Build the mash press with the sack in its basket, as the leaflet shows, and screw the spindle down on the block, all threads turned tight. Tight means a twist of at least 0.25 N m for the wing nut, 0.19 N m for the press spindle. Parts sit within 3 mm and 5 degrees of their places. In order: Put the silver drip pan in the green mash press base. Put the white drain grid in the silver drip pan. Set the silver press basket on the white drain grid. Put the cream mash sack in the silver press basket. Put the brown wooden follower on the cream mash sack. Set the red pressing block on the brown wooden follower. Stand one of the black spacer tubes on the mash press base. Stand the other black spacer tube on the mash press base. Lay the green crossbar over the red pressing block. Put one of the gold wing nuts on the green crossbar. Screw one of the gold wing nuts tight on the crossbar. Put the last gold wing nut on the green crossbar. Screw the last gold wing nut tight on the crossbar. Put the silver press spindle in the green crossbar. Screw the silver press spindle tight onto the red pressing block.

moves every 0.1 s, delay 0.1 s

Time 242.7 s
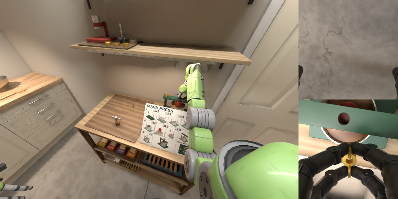C539 R562621401494599508599506490000t518496646i518509646m482507646r482494646e553581322 L340651273485596523597519484126t518574647i518426647m482426647r482574647e415624235 E480539

R506494509494493499500
hold
hold
R501498498502500499500
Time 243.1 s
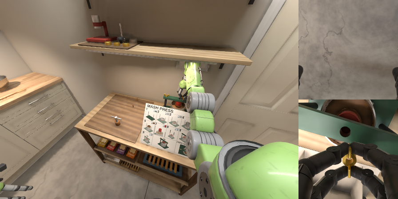C540 R564619405496600497600504500000t518496646i518509646m482507646r482494646e555571331 L340651273485596523597519484126t518574647i518426647m482426647r482574647e415624235 E480539

hold
hold
hold
hold
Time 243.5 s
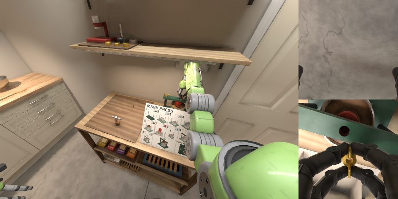C539 R564619405496600498600504500000t518496646i518509646m482507646r482494646e555572332 L340651273485596523597519484126t518574647i518426647m482426647r482574647e415624235 E480539

R513499498e507503503
R526499498500500501500e514502505
R531499498499500501500
R531499499t501528482i500458468r500538472
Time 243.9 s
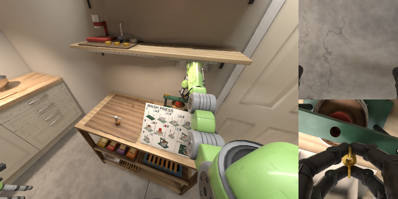C539 R570618405496600498600504500000t518496646i518509646m482507646r482494646e558572332 L340650273485596523597519484126t518574647i518426647m482426647r482574647e415624235 E480539

R531499499
R529499498500500500500
R524499498
R518499498
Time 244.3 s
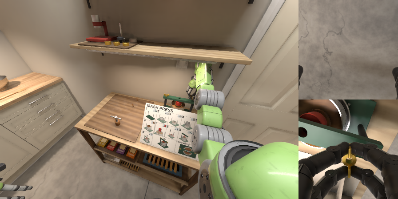C540 R583618405495600497600505500000t519496646i518509646m482507646r482494646e565568334 L340650273485596523597519484126t518574647i518426647m482426647r482574647e415624235 E480539

R513499498
R507500499
R502501499
R500501498
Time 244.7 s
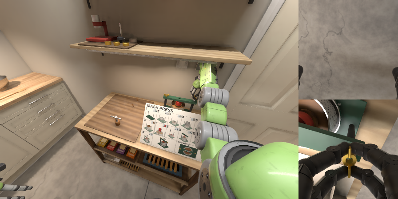C539 R589618405495600497600505500000t519496646i518509646m482507646r482494646e568567334 L340650273485596523597519484126t518574647i518426647m482426647r482574647e414624235 E480539

hold
hold
R500499498500500501500
hold
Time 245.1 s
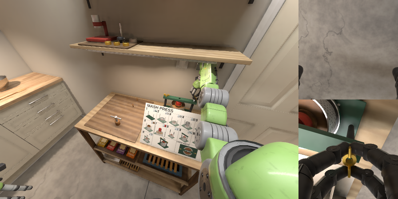C540 R589619405495600497600505500000t519496646i518509646m482507646r482494646e568567334 L340650273485596523597519484126t518574647i518426647m482426647r482574647e415624235 E480539

R500499498
R499500498
hold
R499501498
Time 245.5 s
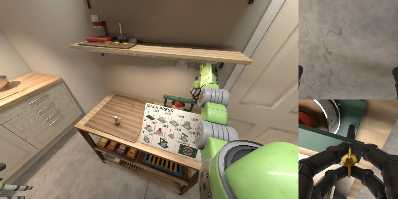C540 R589619405494600497600506500000t519496646i518509646m482507646r482494646e568567334 L340650273485596523597519484126t518574647i518426647m482426647r482574647e415624235 E480539

R499502498
R500504498
R500505498
R500505497
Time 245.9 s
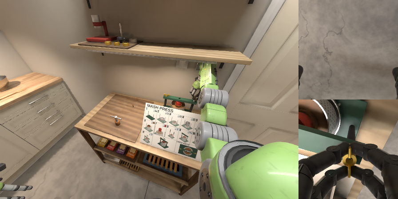C539 R589620405495600497600505500000t519496646i518509646m482507646r482494646e568568334 L340650273485596523597519484126t518574647i518426647m482426647r482574647e415624235 E480539

hold
R500505498
R500505498499500501500
hold
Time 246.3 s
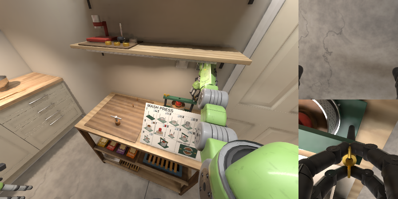C539 R589621405495600497600505500000t519496646i518509646m482507645r482494646e569569335 L340650274485596523597519484126t518574647i518426647m482426647r482574647e415624236 E480539

hold
R500504499
R501503499
R499503498
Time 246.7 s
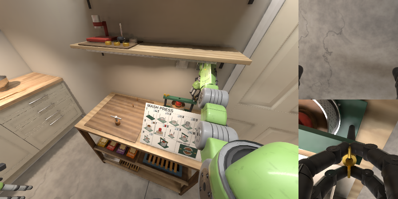C539 R589621406494600497600506500000t519496646i518509646m482507645r482494646e569568335 L340650274485596523597519484126t518574647i518426647m482426647r482574647e415624236 E480539

R498503497
R500503497
R501503497
R500503498
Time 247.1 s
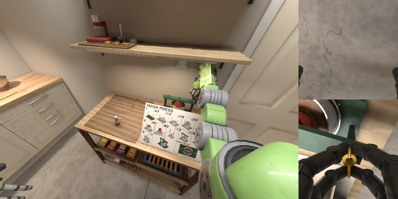C539 R589620405494600497600506500000t519496646i518509646m482507645r482494646e568568334 L340650273485596523597519484126t518574647i518426647m482426647r482574647e414624235 E480539

R499500501
R498498499
R498498497
R500500498
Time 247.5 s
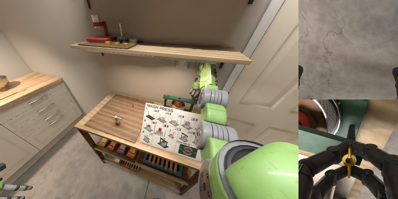C539 R589621405494600496600506500000t519496646i518509646m482507645r482494646e568569335 L340650274485596523597519484126t518574647i518426647m482426647r482574647e415624236 E480539

R501500500
R499499500
R498499500
hold
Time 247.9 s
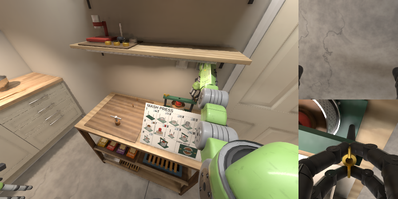C539 R589622405494600496600506500000t519496646i518509646m482507645r482494646e569569335 L340650274485596523597519484126t518574647i518426647m482426647r482574647e415624236 E480539

R499499499
R500499499
R500500499
hold
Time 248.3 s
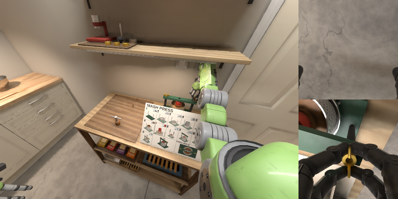C539 R589622405494600496600506500000t519496646i518509646m482507645r482494646e568569335 L340650274485596523597519484126t518574647i518426647m482426647r482574647e414624235 E480539

hold
hold
R500499499500525500500
R500499499500549500500t499528481
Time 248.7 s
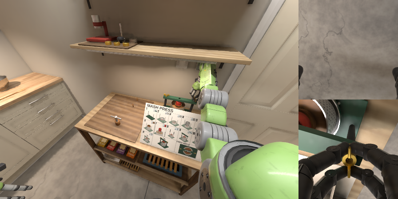C539 R589622405494600496600506495000t519496646i518509646m482507645r482494646e569569335 L340650274485596523597519484126t518574647i518426647m482426647r482574647e415624236 E480539

R501500499500558500500
R501500499500559500500
R501500499500559500500
R501500499500559500500
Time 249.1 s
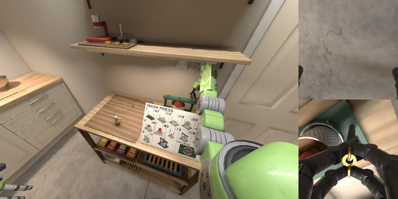C539 R590622405493600502561506421000t518496646i518509646m482507645r482494646e569578334 L340650274485596523597519484126t518574647i518426647m482426647r482574647e415624236 E480539

R500500499500559500500
R500500498500559500500
R500500498500558500500
R500500498500555500500
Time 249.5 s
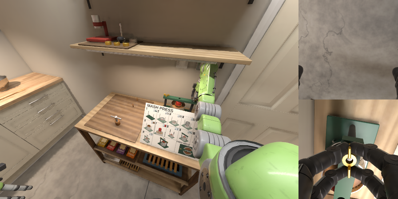C539 R590622405498600507477506403000t518496646i518509646m482507645r482494646e568586333 L340650274485596523597519484126t518574647i518426647m482426647r482574647e415624236 E480539

R500500499500534500500
R500500499500512500500
hold
hold
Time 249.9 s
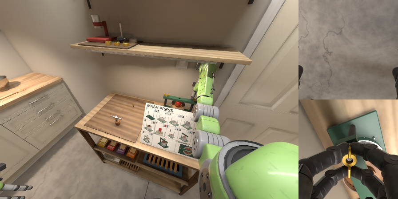C539 R590622405501600507440506420000t518496646i518509646m482507645r482494646e568589333 L340650274485596523597519484126t518574647i518426647m482426647r482574647e415624236 E480539

hold
R501501499
R501502499
hold
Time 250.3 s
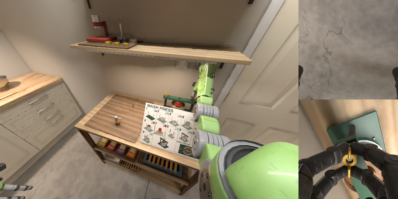C539 R590622405501600507440506420000t518496646i518509646m482507646r482494646e568589333 L340650274485596523597519484126t518574647i518426647m482426647r482574647e415624235 E480539

hold
R501501499500521501500
R500501498501542501500
R500501498501549500500
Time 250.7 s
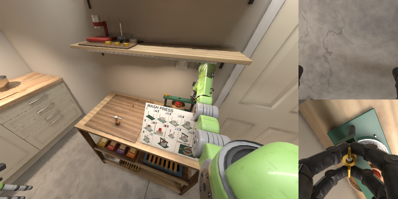C539 R590622405503600506425506434000t518496646i518509646m482507646r482494646e567589333 L340650274485596523597519484126t518574647i518426647m482426647r482574647e415624236 E480539

R500501498501549500500
R500501498501549501500
R500501498501550501500
R500501498501550500500
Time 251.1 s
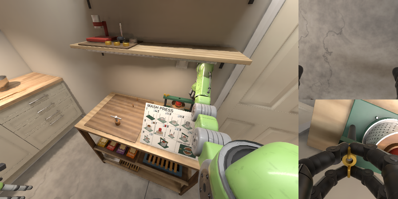C539 R590622404506600503400506502000t518496646i518508646m482507646r482494646e566590334 L340650273485596523597519484126t518574647i518426647m482426647r482574647e415624235 E480539

R500501498501549500500
R500501498501549500500
R499501498501550500500
R499501499501550500500
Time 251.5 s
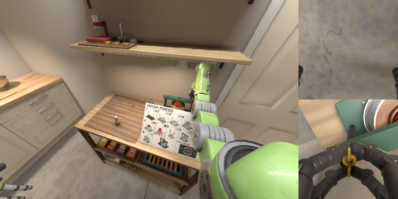C539 R590622404506600498428506570000t518496646i518508646m482507646r482494646e566587336 L340650273485596523597519484126t518574647i518426647m482426647r482574647e415624235 E480539

R499500499500546499500
R500499498500528499500
R500498498501510499500
Re499495499
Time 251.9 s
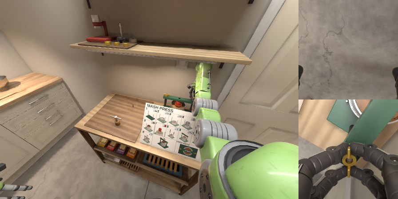C540 R589622404504600495473506596000t518495646i518508646m482507646r482494646e566583337 L340650273485596523597519484126t518574647i518426647m482426647r482574647e415624235 E480539

R500497498
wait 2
Rt500515492i500477488m500478488r500522488
Rt500501500i500499500m500499500r500501500
Rt500499500i500501500m500501500r500499500
Rt500499500i500501500m500501500
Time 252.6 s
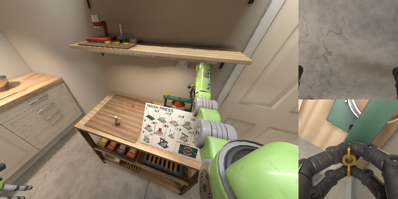C540 R589622404504600495474506596000t518494647i518509646m482508646r482493647e566584337 L340650273485596523597519484126t518574647i518426647m482426647r482574647e415624235 E480539

Rt500499499i500501499m500501499r500499499
Rt500498499i500502499m500502499r500498499
Rt500490499i500509499m500509499r500491499
Rt500484500i500514501m500514501r500486500
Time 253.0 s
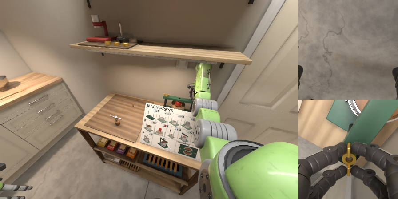C540 R590622404505600495474506596005t518491646i518512646m482511646r482490646e566584337 L340650273485596523597519484126t518574647i518426647m482426647r482574647e415624235 E480539

Rt500482500i500518501m500518501r500483500
Rt500482500i500519501m500519501r500482501
Rt500483500i500519500m500519500r500481500
Rt500483500i500519500m500519500r500481500
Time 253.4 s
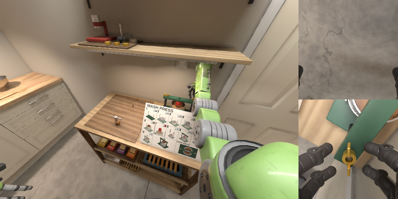C539 R590622404505600495474506596046t518470646i518532647m482531647r482472647e566584337 L340650273485596523597519484126t518574647i518426647m482426647r482574647e415624235 E480539

Rt500483500i500519500m500519500r500481500
Rt500485500i500515500m500515500r500484500
Ri500508500m500508500
Ri500502500
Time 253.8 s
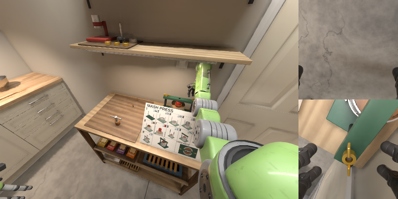C540 R590622404505600495474506596087t518449647i518552647m482551647r482450647e566584337 L340650273485596523597519484126t518574647i518426647m482426647r482574647e415624235 E480539

Rt500499500
hold
R499495498
R499488498
R499485497500495500500
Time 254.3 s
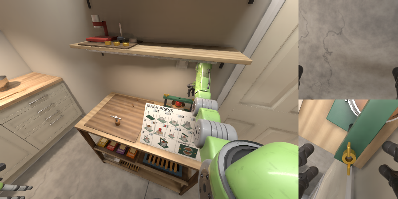C540 R589620404505600495474506596090t518447647i518553647m482552647r482447647e566583337 L340650273485596523597519484126t518574647i518426647m482426647r482574647e415624235 E480539

R498490495501486500500
R497495492501477499500
R495499487501470498500
R493501484501466497500
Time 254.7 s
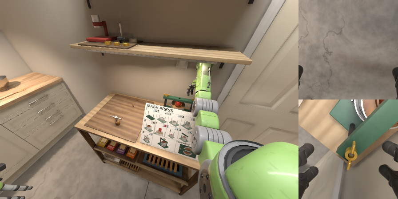C540 R589617402507600498450505586090t518447647i518553647m482552647r482447647e565582335 L340650273485596523597519484126t518574647i518426647m482426647r482574647e415624235 E480539

R492504480500462496500
R491506478500458496500
R492507479500457495500
R495506481499458493500
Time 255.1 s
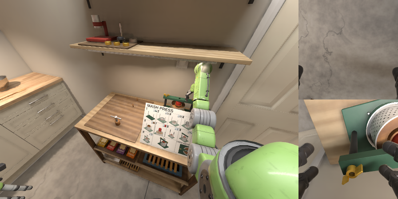C539 R585620394512599506410508543090t518447647i518553647m482552647r482447647e561590325 L340650273485596523597519484126t518574647i518426647m482426647r482574647e415624235 E480539

R499504484498458492500
R502501487498458491500
R505498491498458490500
R508495494497459489500
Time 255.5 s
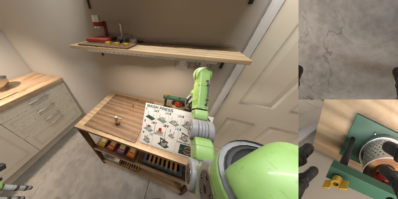C539 R585621388519597514404521480090t518447647i518553647m482552647r482447647e557597315 L340650273485596523597519484126t518574647i518426647m482426647r482574647e415624235 E480539

R511492496496459488500
R512491498496459487500
R514491501495460487500
R515490503493460486500
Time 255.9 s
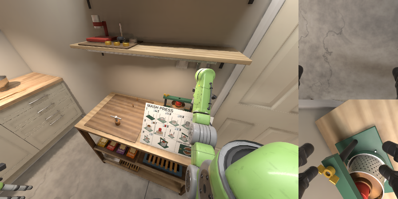C539 R590618388525594523440534427090t518447647i518553647m482552647r482447647e557598310 L340650274485596523597519484126t518574647i518426647m482426647r482574647e415624235 E480539

R515490504492460486500
R515491504491459486500
R514492504490459486500
R513493504490460486500
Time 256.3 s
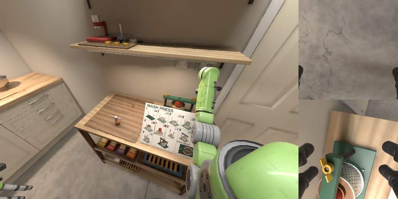C539 R597614390529592527502528404090t518447647i518553647m482552647r482447647e558595309 L340650274485596523597519484126t518574647i518426647m482426647r482574647e415624235 E480539

R511496504490462486500
R509497503490465487500
R505499501491471489500
R503501500493478492500e498491495 Le500501501
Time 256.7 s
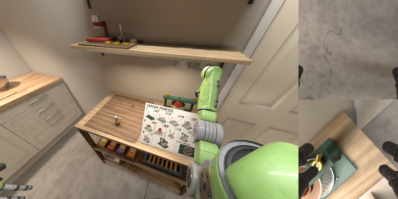C539 R601613393531590530557507418090t518447647i518553647m482552647r482447647e560591309 L340650274485596523597519484126t518574647i518426647m482426647r482574647e415624235 E480539

R501502499496488496500
hold
hold
hold
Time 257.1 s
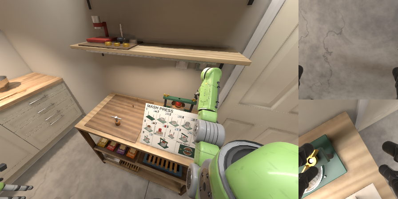C539 R601614393532590530569500427090t518447647i518553647m482552647r482447647e559590307 L340651274485596523597519484126t518574647i518426647m482426647r482574647e415625236 E480539

R501506499
R501513499
R501513499
R500509499
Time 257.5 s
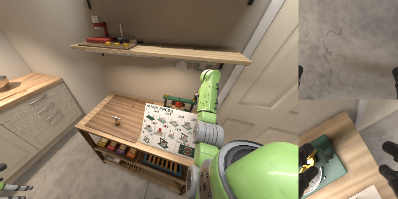C539 R602618393532590530569500427090t518447647i518553647m482552647r482447647e559591307 L340651274485596523597519484126t518574647i518426647m482426647r482574647e415625235 E480539

R499504499
R497501499
R494499500
R491499502
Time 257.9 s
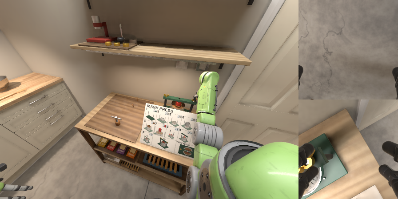C539 R601620393532590530568500427090t518447647i518553647m482552647r482447647e559593306 L340651274485596523597519484126t518574647i518426647m482426647r482574647e414625235 E480539

R489499506
R489499510
R494500514
R500500517r500494500
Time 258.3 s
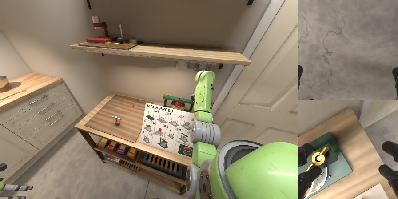C539 R596620397532590530568500427090t518447647i518553647m482552647r482452647e557593309 L340651274485596523597519484126t518574647i518426647m482426647r482574647e414625236 E480539

R507500515r500493500
R513499512r500491500
R517499505r500494499 L501499499
R518500499
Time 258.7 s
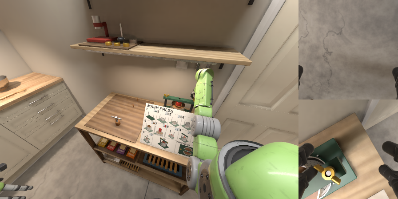C539 R600620402531590529569500427090t518447647i518553647m482552647r482445647e559590314 L340651274485596523597519484126t518574647i518426647m482426647r482574647e415625235 E480539

R517500492
R514499488r500503500
R509499484r500506501
R503499482r500508501
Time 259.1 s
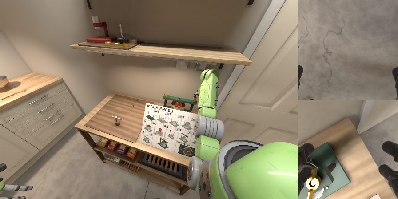C540 R606620399531590530569500427090t518447647i518553647m482552647r482439645e562590313 L340651273485596523597519484126t518574647i518426647m482426647r482574647e415625235 E480539

R496499482r500510501
R490500483500500500500r500511501
R484500488r500512501
R481501495
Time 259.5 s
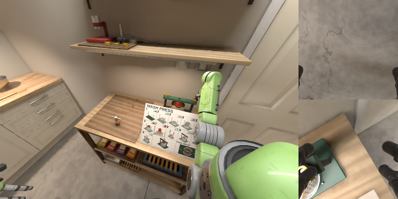C539 R604620393532590531568501426090t518447647i518553647m482552647r482448646e560593307 L340651273485596523597519484126t518574647i518426647m482426647r482574647e414625235 E480539

R481501503
R484501509
R489501513r500496501
R495501515r500493501
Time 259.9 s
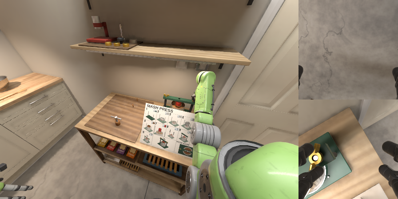C539 R597620395532590530568500427090t518447647i518553647m482552647r482456647e557594308 L340651274485596523597519484126t518574647i518426647m482426647r482574647e415625236 E480539

R502500516r500491500
R508500515r500489500
R514500511r500489499
R518500505r500492499
